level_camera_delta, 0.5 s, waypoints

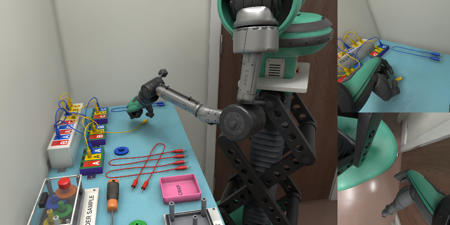R 457 869 1138, 64 73 -24, -63 68 37, 96, tips 15 -12 123, 21 106 124, 4 106 125, -13 107 122, -28 104 102. L -111 483 1014, 18 91 38, 88 2 -48, 9, tips 18 -30 106, 18 -64 108, 6 -44 74, -10 -40 66, -21 -39 60. Base. Camera 1319, -1 42 91, 100 3 0

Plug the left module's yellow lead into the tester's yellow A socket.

R500500500t500500500i500500500r500500500 L495541505503497495501t500499500i500501500m500500500r500500500l499500500
